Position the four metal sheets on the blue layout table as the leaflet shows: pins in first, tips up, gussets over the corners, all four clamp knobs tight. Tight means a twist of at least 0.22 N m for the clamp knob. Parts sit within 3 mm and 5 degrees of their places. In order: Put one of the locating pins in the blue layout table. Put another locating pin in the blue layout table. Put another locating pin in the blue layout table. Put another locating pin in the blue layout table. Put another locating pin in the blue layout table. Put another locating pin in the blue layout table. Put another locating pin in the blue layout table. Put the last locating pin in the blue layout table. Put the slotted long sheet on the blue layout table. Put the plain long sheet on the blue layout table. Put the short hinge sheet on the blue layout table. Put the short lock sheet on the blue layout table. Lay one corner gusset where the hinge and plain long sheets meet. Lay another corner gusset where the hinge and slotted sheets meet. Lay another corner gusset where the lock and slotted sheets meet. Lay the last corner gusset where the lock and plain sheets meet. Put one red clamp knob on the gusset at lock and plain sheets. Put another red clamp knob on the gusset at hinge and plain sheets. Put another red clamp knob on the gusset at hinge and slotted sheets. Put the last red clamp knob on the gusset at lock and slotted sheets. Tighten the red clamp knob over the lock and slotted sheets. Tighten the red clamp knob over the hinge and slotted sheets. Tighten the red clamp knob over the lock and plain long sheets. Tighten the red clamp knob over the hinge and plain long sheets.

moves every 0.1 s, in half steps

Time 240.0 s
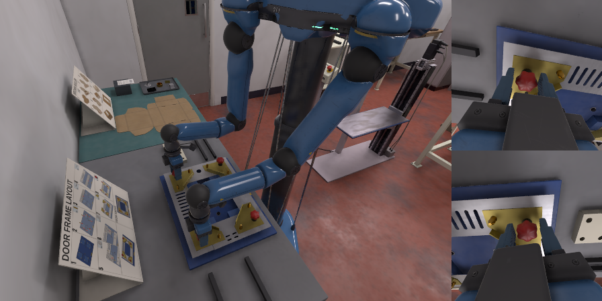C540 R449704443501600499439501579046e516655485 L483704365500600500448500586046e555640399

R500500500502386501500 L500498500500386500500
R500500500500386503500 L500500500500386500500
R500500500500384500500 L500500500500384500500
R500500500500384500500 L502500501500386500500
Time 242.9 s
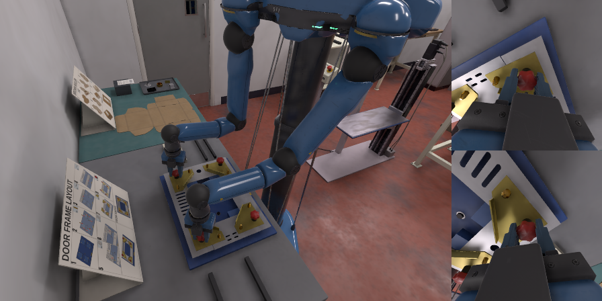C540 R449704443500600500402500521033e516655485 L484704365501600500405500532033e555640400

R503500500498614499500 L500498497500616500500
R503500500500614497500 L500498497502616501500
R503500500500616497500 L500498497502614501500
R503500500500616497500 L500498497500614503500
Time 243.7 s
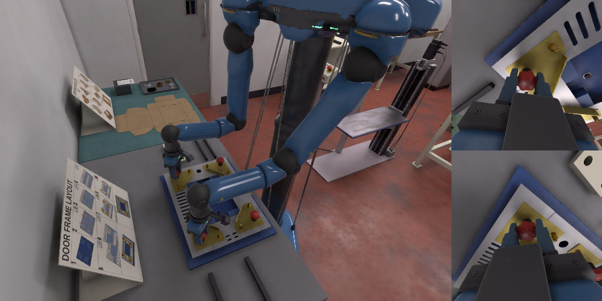C540 R449704443500600500540500592033e516655485 L484704365500600500550500586033e556640400

R503500500498614499500 L500498500500614500500
R503500500498614499500 L501498498500616500500
R503500500498616499500 L501498498500616500500
R502500501500616500500 L500498500500614500500
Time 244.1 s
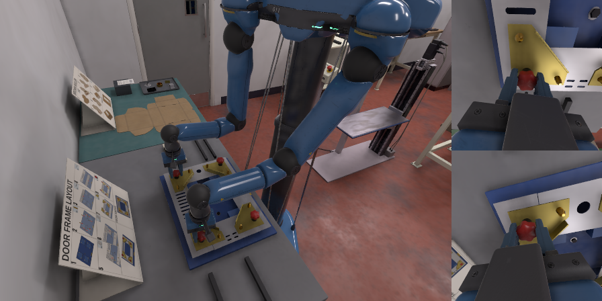C540 R449704443500600500596500527033e516655485 L484704365500600500599500515033e556640400

R502500501500614500500 L500498500500614500500
R502500501500614500500 L501498498500616500500
R502500501500612500515 L501498498500612500514
R502500501500590500513 L501498498500590500513
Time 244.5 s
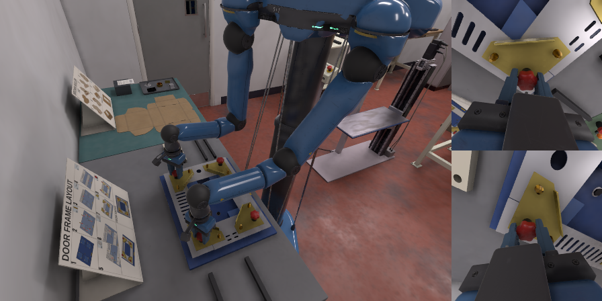C540 R449704443500600500584500446033e516655485 L484704365500600500577500436033e556640400

R502498501500558500500 L501498498500558500500
R503498500500498500500 L501498498500498500500
R501498498500440500500 L501498498500438500500
R500500500500406500500 L502500501500404500500
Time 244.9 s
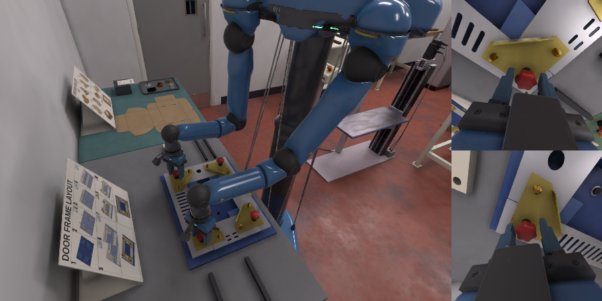C540 R449704443500600500591500459046e516655485 L484704365500600500586500449046e556640399

R499500502500390500500 L500500500500392500500
R500500500500386500500 L500500500500386500500
R500500500500386500500 L500500500501384498500
R500500500500386500500 L502500501501386498500
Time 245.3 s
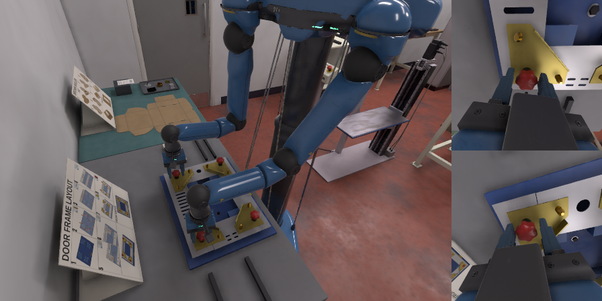C540 R449704443500600500590500544046e516655485 L484704365500600500594500534046e556640399

R500498500500384500500 L500500500500386500500
R500498500500384500500 L500500500500386500500
R500500500500386500500 L502500501500386500500
R500500500500386500500 L502498501500384500500
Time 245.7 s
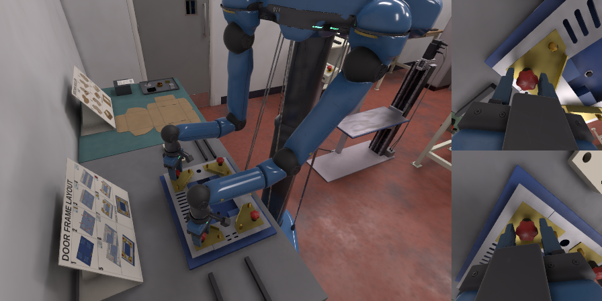C540 R449704443500600500523500597046e516655485 L484704365500600500534500594046e556640399

R500500500500386500500 L499498502500384500500
R500498500500386500500 L500500500500386500500
R500498500500384500500 L500500500500386500500
R500500500500384500500 L500500500501386498500
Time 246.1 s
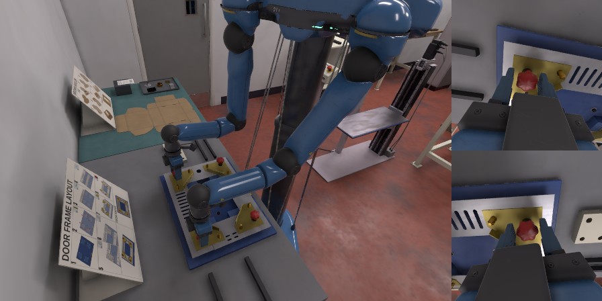C540 R449704443500600500439500579046e516655485 L484704365500600500449500586046e556640400

R500500500500386500500 L500498500501386498500
R500500500500386500500 L500498500500384500500
R502500501500386500500 L500500500500384500500
R502500501500386500500 L502500501500386500500
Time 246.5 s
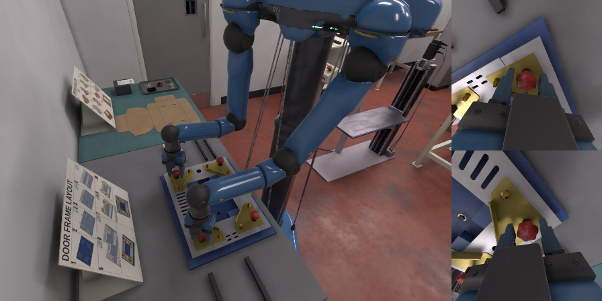C540 R449704443500600500400500503046e516655485 L484704365500600500401500514046e555639399

R500498500500384500500 L500500500500386500500
R500498500500384500500 L500500500500386500500
R500500500500386500500 L500498500500384500500
R500500500499386502500 L500500500500386500500
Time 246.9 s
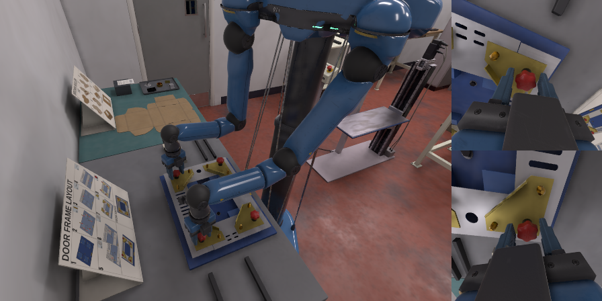C540 R449704443500600500435500424046e516655485 L484704365500600500426500432046e555640399

R500500500499384502500 L500500500500386500500
R502500501500386500500 L500498500500386500500
R500498500500390500481 L502498501500390500481
R500498500500410500500 L502500501498410499500
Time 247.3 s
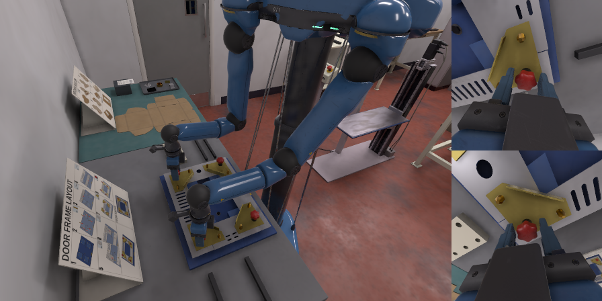C540 R449704443500600500513500401046e516655485 L484704365500600500501500400046e556640399

R500500500500436500500 L500500500498434499500
R500500500500466500500 L500500500500464500500
hold
hold
R500500500500500500500
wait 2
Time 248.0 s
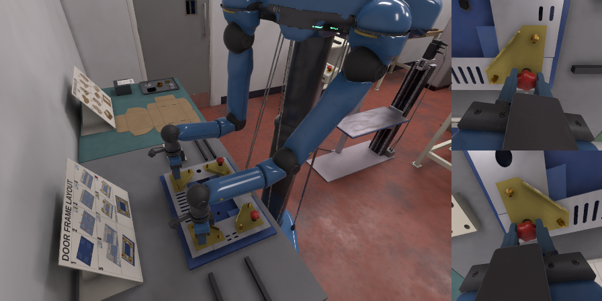C540 R449704443500600500535500406033e516655485 L484704365500600500524500403033e555640400

R500500500500536500500 L500500497500538500500
R498500499500576500500 L500500497500576500500
R498500499500598500500 L500500497500598500500
R498500499500608500500 L500500497500610500500
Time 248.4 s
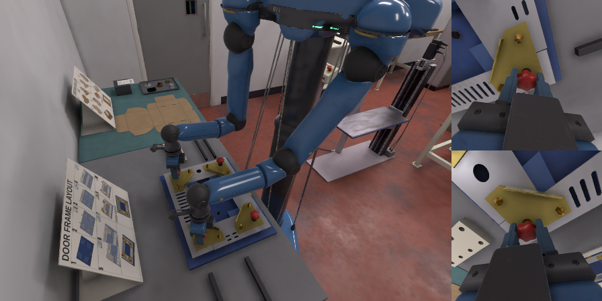C540 R449704443500600500487500401033e516655485 L484704365500600500476500403033e555639400

R500500500500614500500 L500500497500614500500
R500500500500616500500 L500500497500616500500
R500500500500614500500 L500500497500616500500
R500500500500614500500 L500500497500616500500
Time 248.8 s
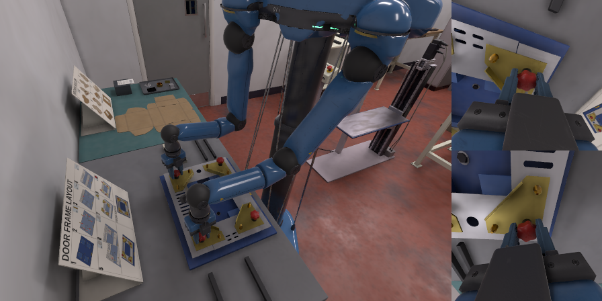C540 R449704443500600500416500446033e516655485 L484704365500600500410500456033e556640400

R500500500500616500500 L500500497500616500500
R500500500500616500500 L500500497500616500500
R500500500500614500500 L500500497500616500500
R502500501501614498500 L500500497500616500500
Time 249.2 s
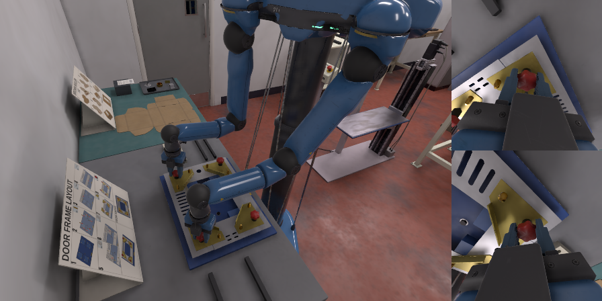C540 R449704443500600500405500531033e516655485 L484704365500600500409500542033e556640400

R502500501501616498500 L500500497500618500500
R502500501498616499500 L500500497500616500500
R502500501498614499500 L500500497500616500500
R503500500500614497500 L500500497500616500500
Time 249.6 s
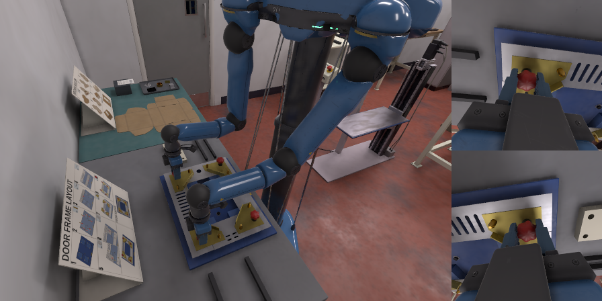C540 R448704443499600500464500593033e516655485 L484704365500600500475500597033e556640400

R503500500500616497500 L500500497500616500500
R503500500498616499500 L500500497500616500500
R503500500498614499500 L500500497500616500500
R501500498498614499500 L500500497500616500500
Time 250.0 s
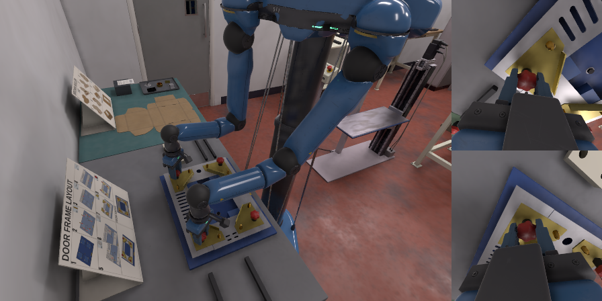C540 R448704443500600500550500587033e516655485 L484704365500600500559500581033e556640400

R501500498500616500500 L500500497500618500500
R501500498500616500500 L500500497500618500500
R501500498500614500500 L500500497500616500500
R501500498500614500500 L500500497500614500500
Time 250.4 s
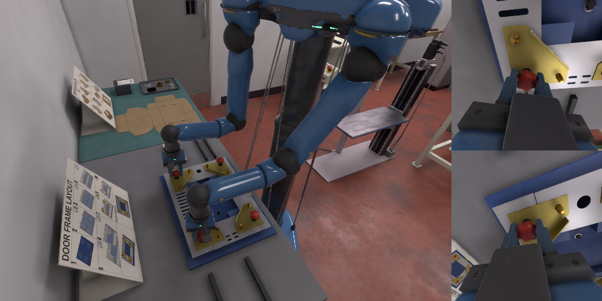C540 R449704443500600500599500516033e516655485 L484704365500600500600500505033e555640399

R501500498500616500500 L500500497500616500500
R501500498500612500515 L500500497500612500514
R500500497500590500513 L500500497500592500513
R500500497500558500500 L500500497500560500500
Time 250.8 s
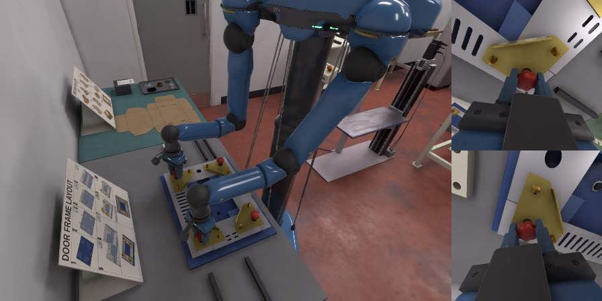C540 R449704443500600500580500440033e516655485 L484704365500600500573500431040e555640399

R500500497500500500500 L498500499500500500500
R500500500500444500500 L500500500500442500500
R500500503500410500500 L500498500500410500500
R500500503500398500500 L500498500500396500500
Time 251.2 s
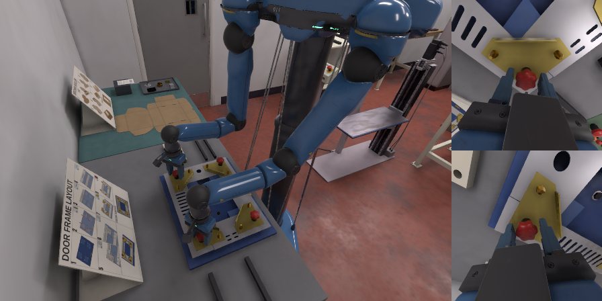C540 R449704443500600500594500467046e516655485 L484704365500600500590500456046e555639399

R500498500500394500500 L499498502500390500500
R500498500500392500500 L502500501500390500500
R500500500500392500500 L500500500500390500500
R500500500500392500500 L500500500500390500500
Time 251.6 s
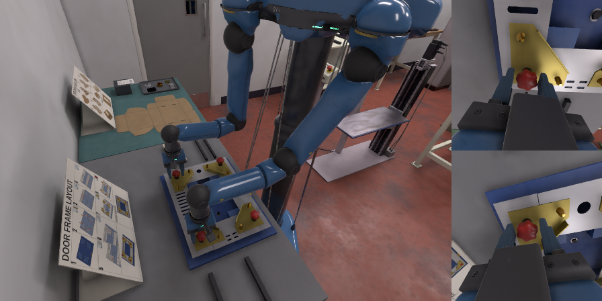C540 R449704443500600500589500547046e516655485 L483704365500600500592500539046e555639399

R500500500500392500500 L500500500500390500500
R500500500500392500500 L502500501500392500500
R500500500500392500500 L502500501500390500500
R500498500500392500500 L500500500500390500500
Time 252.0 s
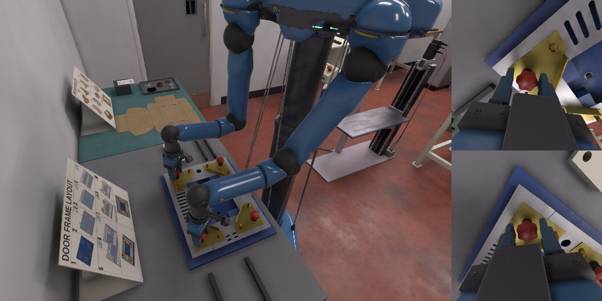C540 R449704443500600500525500597046e516655485 L484704365500600500532500595046e556640400

R500498500500394500500 L500498500500390500500
R500500500500394500500 L500498500500390500500
R502500501500392500500 L500500500500390500500
R502500501500392500500 L500500500500390500500
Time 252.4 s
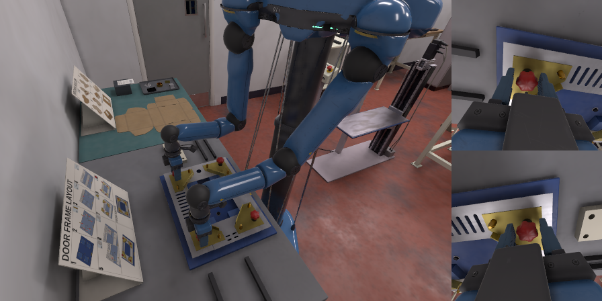C540 R449704443500600500445500584046e516655485 L483704365500600500450500587046e555640399

R500500500500392500500 L500500500500392500500
R500500500500392500500 L500500500500392500500
R500498500500392500500 L500498500500390500500
R500498500500394500500 L500498500500390500500
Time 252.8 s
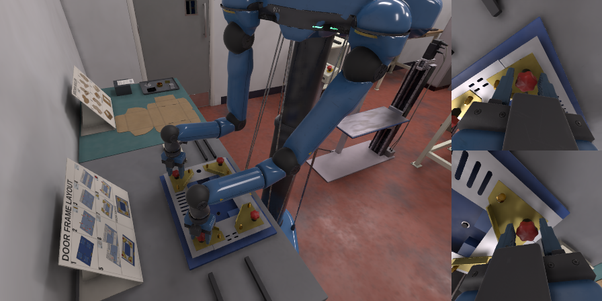C540 R449704443500600500401501516046e516655485 L483704365500600500402500521046e555639399

R500500500500394500500 L500500500500390500500
R502500501499392502500 L500500500500394500481
R500500500499392502500 L500498500500414500500
R500500500500392500500 L502498501500438500500
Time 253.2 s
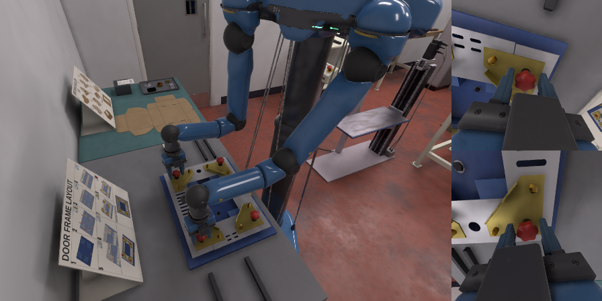C540 R449704443500600499421500438046e516655485 L483704365501600500415501447041e555639399

R500500500500392500500 L502500501499466502500
R500500500500396500481
R500500500499416502500
R500498500499440502500
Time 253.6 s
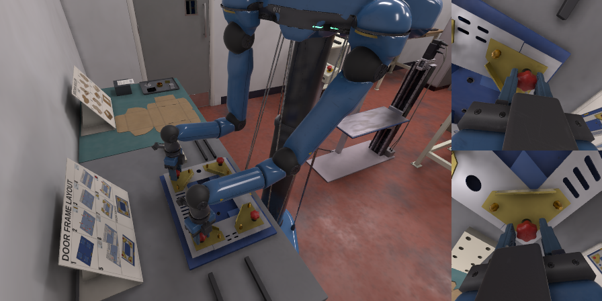C540 R449704443500600499485499401045e516655485 L484704365501600500424501434033e555639399

R500500500500468500500
hold
hold
hold
hold
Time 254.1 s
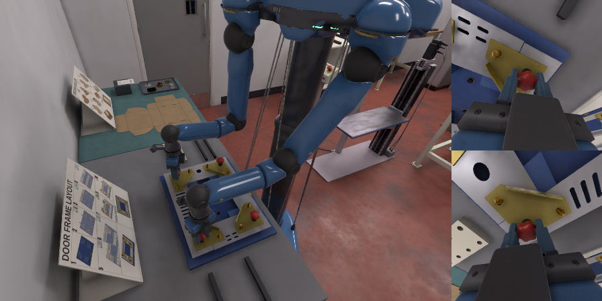C540 R449704443500600499499499400033e516655485 L484704365501600500424501435033e555639399

R498500499500536500500 L497500500499534502500
R498500499500574500500 L496500499500570503500
R497500500500596500500 L496500499500590503500
R497500500500606500500 L497500500499602502500
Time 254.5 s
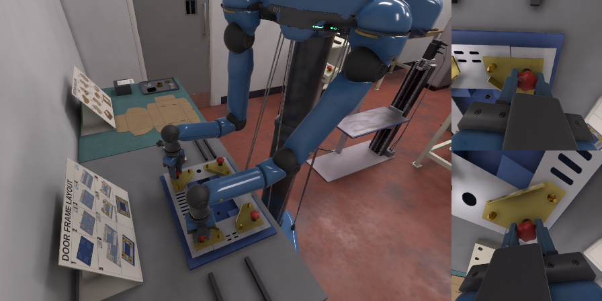C540 R449704443500600499445499416033e516655485 L484704365501600500401501483033e555639399

R497500500501610498500 L497500500499606502500
R499500502501612498500 L497500500502606501500
R499500502501614498500 L498500499502606501500
R500500500501614498500 L498500499500606503500
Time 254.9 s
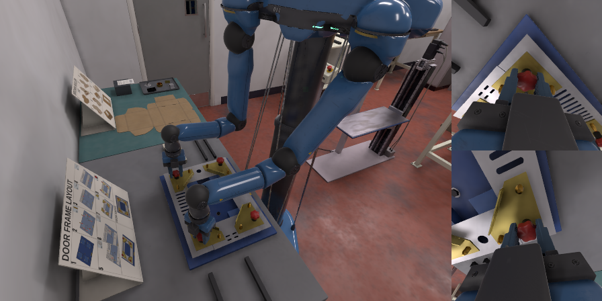C540 R449704443500600499401500487033e516655485 L483704365501600500421501561033e555639399

R500500500501612498500 L498500499500606503500
R499500502501612498500 L498500499502606501500
R500500500500612497500 L498500499502606501500
R500500500500612497500 L498500499502606501500
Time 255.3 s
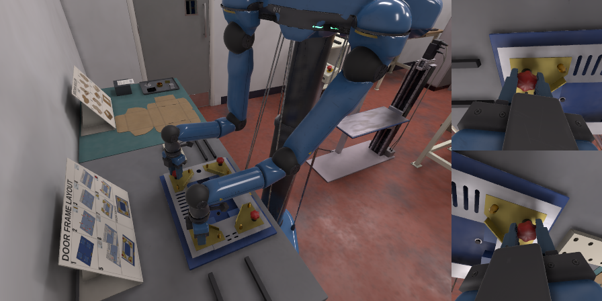C540 R448704443499600500426500567033e516655485 L483704365501600500490500599033e555639399

R500500500500612497500 L498500499502606501500
R500500500498610499500 L500500497502606501500
R500500500498610499500 L500500497502606501500
R500500500498612499500 L500500497502606501500
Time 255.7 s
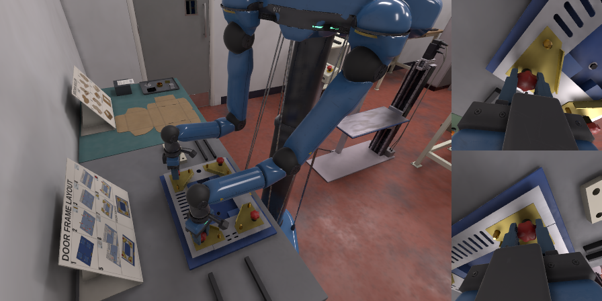C540 R448704443500600500502500600033e515655485 L483704365500600500566500576033e555640400

R500500500498612499500 L500500497501606498500
R500500500498612499500 L500500497500604500500
R500500500498612499500 L498500496500586500500
R500500500499610502500 L498500496500564500504
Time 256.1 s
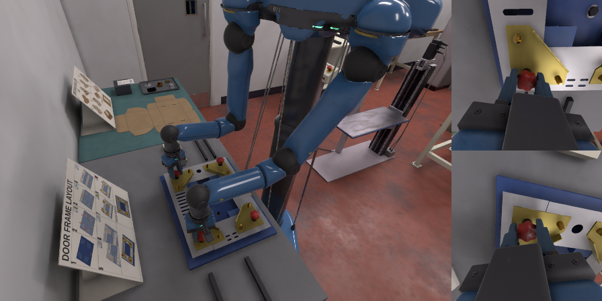C540 R449704443501600500576500565034e515655485 L484704365501600501598499518034e555639399

R500500500500590500500 L498500496499536502500
R500500500500566500504 L498500496499514502500
R500500500500538500500
hold
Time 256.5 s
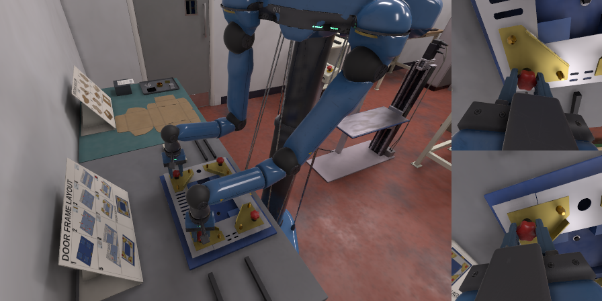C540 R449704443500600499595500531033e516655485 L484704365500600500600500508033e555639399

hold
hold
R500500500500502500504
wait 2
R500498500500502500517 L498498499500502500517
hold
R500496500 L498496499
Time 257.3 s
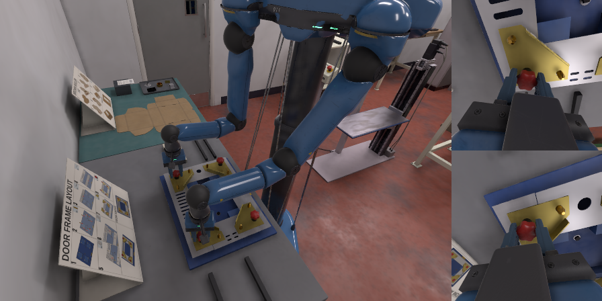C540 R449704443500600499595500530033e516655485 L483704365500600501600500507043e555639399

hold
R500496500 L500498500
R500494500 L500496500
R500478500 L502480501
